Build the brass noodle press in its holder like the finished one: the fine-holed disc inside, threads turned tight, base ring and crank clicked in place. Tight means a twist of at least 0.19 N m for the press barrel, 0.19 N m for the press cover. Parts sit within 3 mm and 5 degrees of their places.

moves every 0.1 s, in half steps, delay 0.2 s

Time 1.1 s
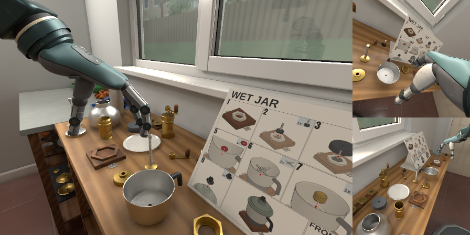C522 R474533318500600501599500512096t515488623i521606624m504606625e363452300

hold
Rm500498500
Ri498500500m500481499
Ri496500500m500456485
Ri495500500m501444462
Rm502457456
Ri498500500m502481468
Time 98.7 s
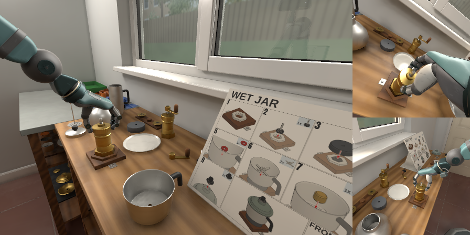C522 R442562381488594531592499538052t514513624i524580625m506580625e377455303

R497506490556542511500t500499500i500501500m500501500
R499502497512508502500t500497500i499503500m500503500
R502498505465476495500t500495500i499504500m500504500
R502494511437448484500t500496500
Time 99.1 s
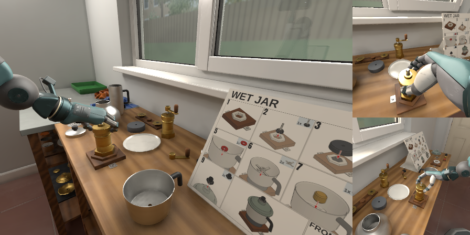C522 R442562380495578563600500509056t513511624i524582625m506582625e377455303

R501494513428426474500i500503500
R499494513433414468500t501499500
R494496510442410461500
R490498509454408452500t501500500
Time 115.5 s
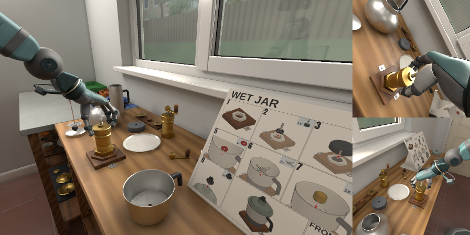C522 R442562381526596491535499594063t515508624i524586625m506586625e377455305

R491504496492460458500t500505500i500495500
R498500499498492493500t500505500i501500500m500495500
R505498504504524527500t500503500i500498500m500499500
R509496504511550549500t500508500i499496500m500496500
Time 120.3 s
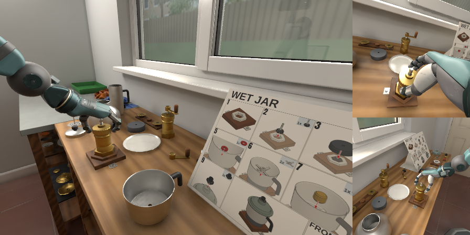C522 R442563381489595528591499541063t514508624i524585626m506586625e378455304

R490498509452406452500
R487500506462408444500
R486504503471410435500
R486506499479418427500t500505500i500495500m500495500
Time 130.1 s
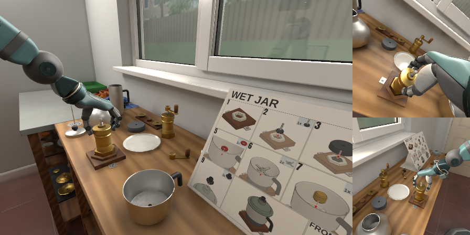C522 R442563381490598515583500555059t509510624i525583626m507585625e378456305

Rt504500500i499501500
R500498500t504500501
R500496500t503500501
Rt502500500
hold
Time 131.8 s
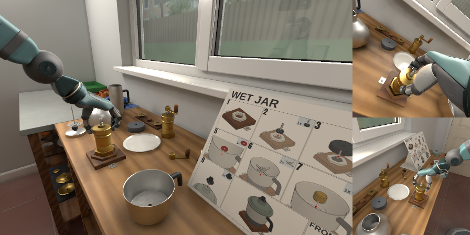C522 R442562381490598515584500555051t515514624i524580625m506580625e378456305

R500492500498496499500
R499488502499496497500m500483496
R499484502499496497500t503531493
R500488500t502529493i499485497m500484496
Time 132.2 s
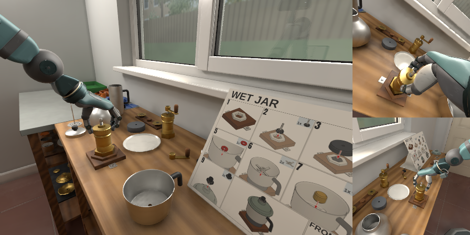C522 R442562381491599513582500557051t515514624i524580625m506580625e378455304

R500498500t502527494i499486498m500485496
R500504500t502524496i499488499m500487497
R500504500t502520497i499491499m500490498
Rt501508499i499496499m500495499
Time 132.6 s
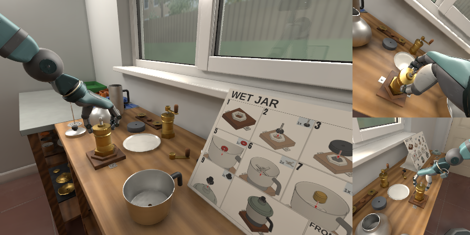C522 R442562381491599513582500558051t515513624i524580625m506580625e378456305

Rt500499500i500501500m500501500
R500500500t500498500i500503500m500503500
Rt500496500i500505500m500505500
Rt500495500i500505500m500505500
Rt500497500i500502500m500502500
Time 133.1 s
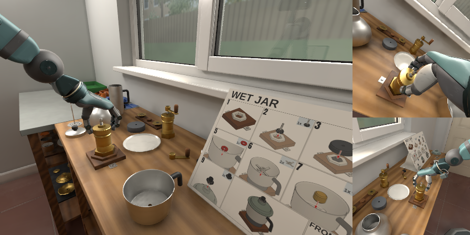C522 R442562381491599513582500558056t515511624i524582625m506582625e378456305

Rt501500500i500499500
Rt500502500m500499500
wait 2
R501486498t500501500
R500472500496496499500t500506500i500494500m500494500
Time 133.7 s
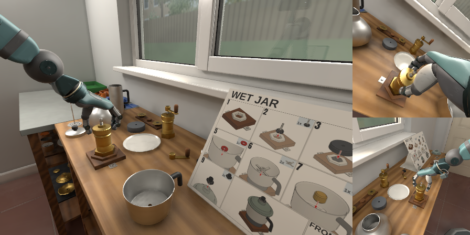C522 R442562381491599513582500558060t515509624i524584625m506585625e378456305

R497474503487476489500t500512500i500488500m500488500
R496486505478458481500t500512500i500488500m500488500
R499494504484468485500t500511500i500489500m500488500
Rt500505500i500495500m500502500
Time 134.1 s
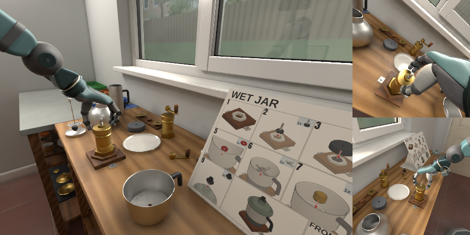C522 R442558381496600506574499567045t515516625i524576625m506577626e376455303

Rt500503500i500496500
R500500500500500500500i500499500m500503500
Rt501506498i500497499m500491498
Rt500503500i500499500m500495500
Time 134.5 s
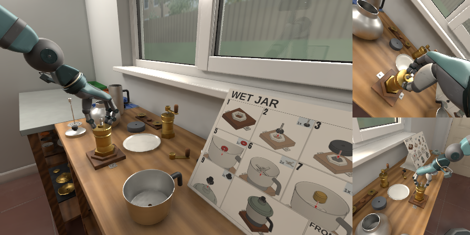C522 R442558381500600500568500574033t515524625i524568625m506575626e376455304

Rm500495500
Rt500506499i500497500m500498500
Rt501518495i499491498m500492497
Rt500499500i500501500m500499500
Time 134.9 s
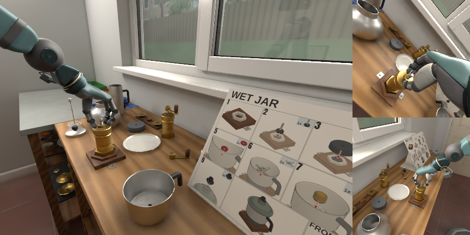C522 R442558381500600500568500574025t515528624i524567625m506568625e376455304

R500504500t500494502
R500508500t499490502i501505501
R500514500t499494501
R498518499
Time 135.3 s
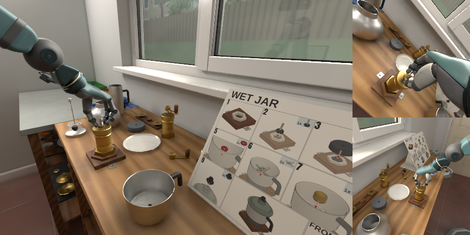C522 R442558381500600500568500574023t515529624i524566625m506566625e377455304

R497524497i500501500
R497530497
R499530497
Rm501502501
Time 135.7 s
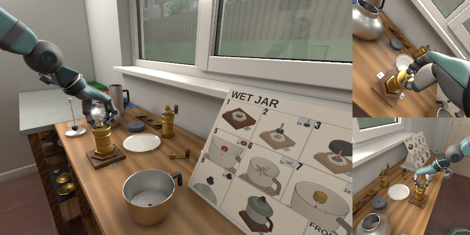C522 R442558381501600501568499574025t515527624i524566625m506566625e377455304

R500530496i500502501
Rm500501500
Rt501500500i499500500m500499500
R499522497t501498501i500501500m500501500
R501514498t501495501i500504500m500504500
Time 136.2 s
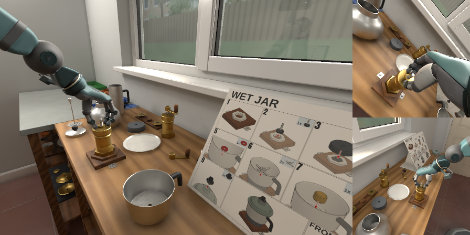C522 R442559381500600501568499574024t514528623i524567625m506567625e377455304

R503506499t501493501i500506500m500506500
R503500499t501492501m500506501
R501498498t501491501i500506501m500505501
R501498498500500500500t500493501m500502501
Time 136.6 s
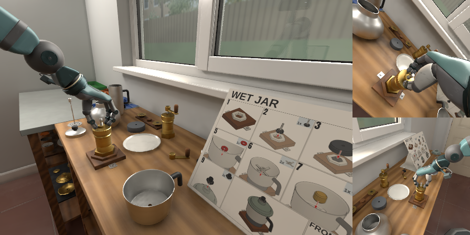C522 R442558381500600500568500574034t515523624i524572625m506572625e377455304

Rt500498500i500501500m500501500
Rt500501500i500499500
R500498500
R500488500
R500474500
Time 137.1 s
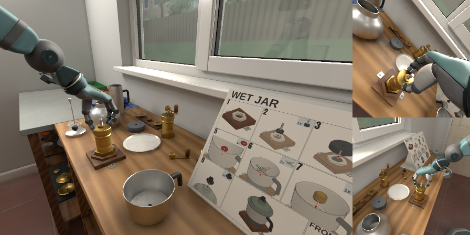C522 R442558381500600500568500574039t515520625i524574626m506574625e377455304

R500464500
R503462499t500501500i500499500m500499500
R520470488500506500500t500507499i500496499m500497499
R544480476500510500500t500501500i500499500m500499500
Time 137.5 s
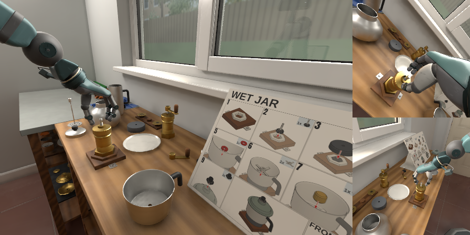C522 R442551381500600500568500574038t515520625i524573626m506574625e374454301

R568490468500516500500t500508498i500496499m500496499
R587496465500518500500t500498500i500501500m500499500
R600500470500518500500
R605502478500516500500i500501501m500501501
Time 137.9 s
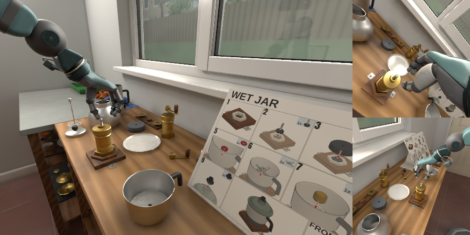C522 R453548376500600500574500567030t515526624i524570625m506571625e378455301

R607504490500514500500
R607506501500512500500
R603516512501508498500
R596530522501506498500
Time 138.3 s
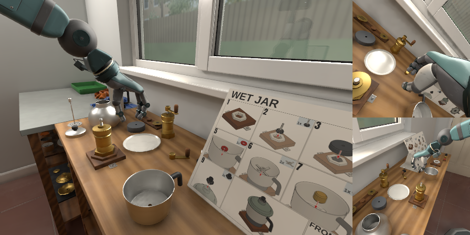C522 R477549373499600500582501557034t515522624i524571626m506571626e391460307

R585548529
R572566530501502498500
R552580527
R533586519
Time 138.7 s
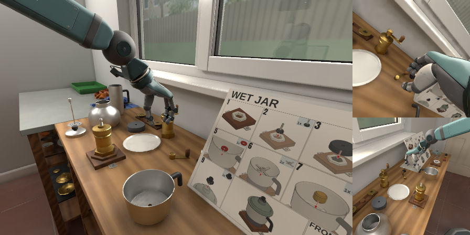C522 R494556378499600500584501555034t515522624i524571626m506571626e406472315

R517574511
R507556505
R501532503
hold
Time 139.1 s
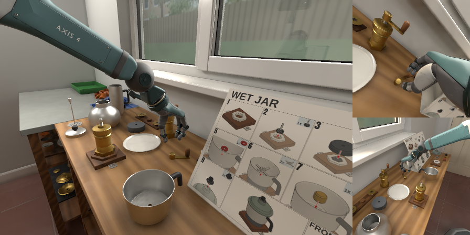C522 R501573382500600500584500554034t515522624i524571626m506571626e413481320

hold
hold
R500514500
R498530499
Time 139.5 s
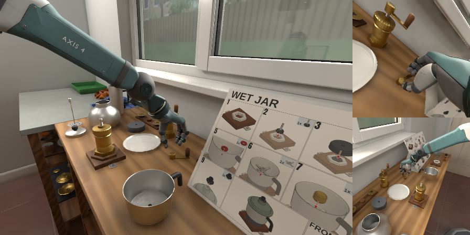C522 R501576382500600500584500555034t515522624i524571626m506571626e414481320

R499540497
R500538500
R500534500
R500528500
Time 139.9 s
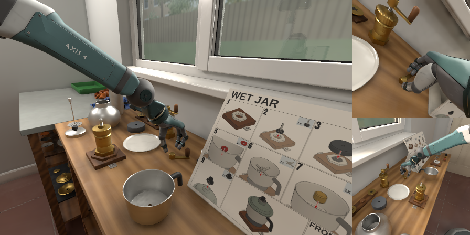C522 R501582382500600500584500555034t515522624i524571626m506571626e416484322

R500514500
hold
Rt500505501i500494500m500495500
hold
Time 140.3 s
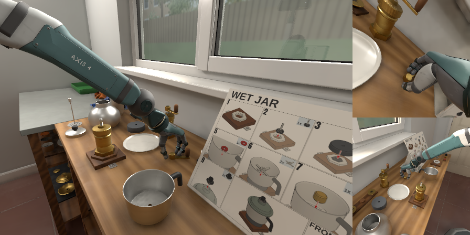C522 R501586382500600500584500555034t515522624i524571626m506571625e417486322

Rt500505500i500493500m500495500
Rt500506500i500493500m500494500
Rt500506500i500493500m500495500
Rt500501500i500493500m500494500
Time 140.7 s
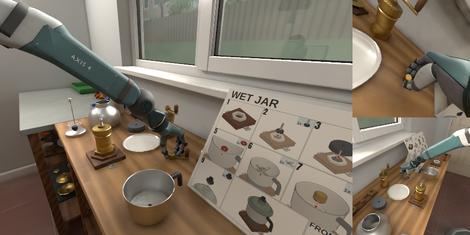C522 R501586382500600500584500555022t515527625i524563626m506566626e417486322

R500502500i500495499m500494499
Ri500498499m500494500
Rt500509498i499496498m500499499
Rt501518495i499494498m500498498
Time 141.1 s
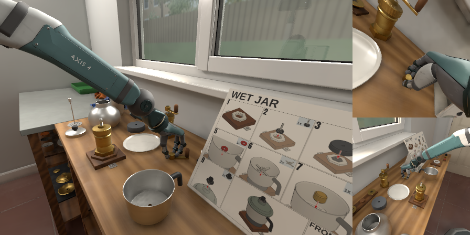C522 R501586382500600500584500555017t515527625i524558626m506560625e417486322

Rt502525493i498490497m499495497
Rt502517495i499492498m499495498
Ri498491497
Rt502516495i498489496m500493497
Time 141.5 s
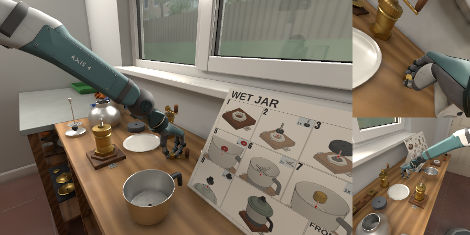C522 R501587382500600500584500555013t515531624i524559626m506560625e417486322

Ri498490496m500494497
Rt502515496i498491497
Rm500495498
R500496500
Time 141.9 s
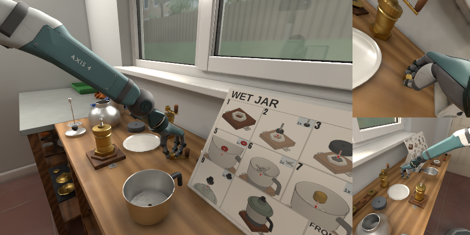C522 R501587382500600500584500555013t515531624i525558626m506560625e417486322

R500474500
R498446499
R490416498
R478402500500498500500t503516495i498490496m500494497
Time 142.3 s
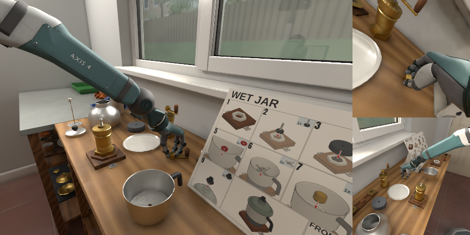C522 R500581382500600500584500555013t515531625i524559626m506560625e415483321

R461400500500496500500t503518494i497489496m500493497
R444410500500494500500t504520493i497488495m500492496
R425424499500492500500
R410440500499490502500t504520493
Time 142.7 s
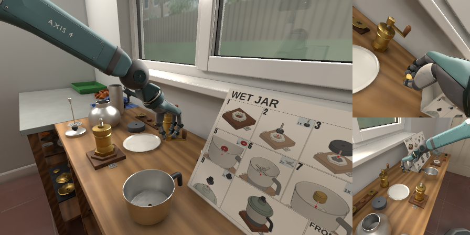C522 R494563382500600500583499556013t515531624i524559626m507560625e405471316

R401456500499490502500i498487495
R397468501499488502500
R392474501499486502500
R390478500499486502500
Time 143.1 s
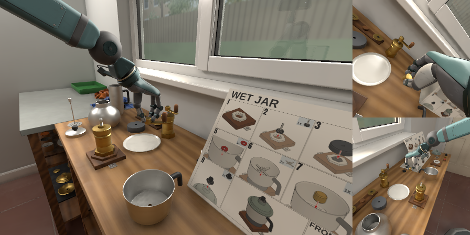C522 R475551381500600500579500562013t515531624i525559626m507560625e390461310

R392482501499486502500
R399488501500486500500
R420500501500488500500
R444508502499492502500
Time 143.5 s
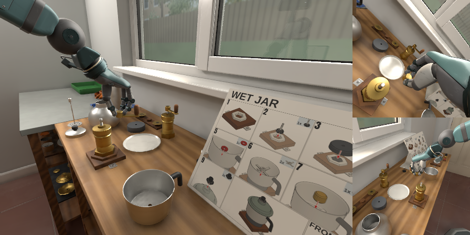C522 R452547381500600500572500570013t515531624i526558626m507560625e376454302

R471508504499496502500
hold
hold
R499500502
